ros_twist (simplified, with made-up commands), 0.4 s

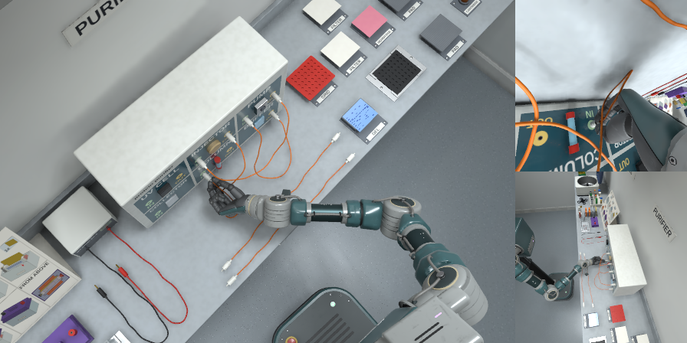R 647 1 71, 100 5 0, -3 63 -77, 0, tips 11 38 124, 21 54 125, 4 53 124, -10 40 66, -22 39 59. Base. Camera 292 161 1483, 20 -19 -96, -66 -76 1

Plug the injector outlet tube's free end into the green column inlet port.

twist: {linear: {x: 0.018, y: 0.005, z: -0.002}, angular: {x: 0.00, y: 0.00, z: 0.00}}
gripper: {position: 0.005}
thumb: {thumb_x: 0.000, thumb_y: 0.000, thumb_z: 0.000}
index: {index_x: 0.005, index_y: 0.005, index_z: 0.003}
middle: {middle_x: -0.003, middle_y: 0.017, middle_z: 0.006}
ring: {ring_x: 0.000, ring_y: 0.000, ring_z: 0.000}
little: {little_x: 0.000, little_y: 0.000, little_z: 0.000}
cmd_vel: {linear: {x: -0.001, y: 0.000}, angular: {z: 0.000}}
